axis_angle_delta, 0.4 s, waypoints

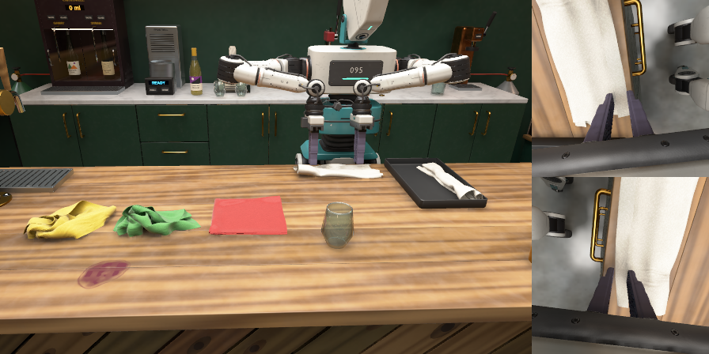R 339 -180 945, 17 0 -99, 99 0 17, 24. L 330 -8 944, 17 0 -99, -99 0 -17, 24. Base. Camera 1650 -411 1463, -91 4 -40, 4 100 1

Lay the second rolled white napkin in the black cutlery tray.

right position: 0.0 0.0 0.9; rotation: -0.15 -0.84 -0.52 0.1; gripper: 2.7
left position: 0.0 0.0 0.9; rotation: -0.20 0.97 0.13 0.5; gripper: 2.7
base: 0.0 0.0 0.0
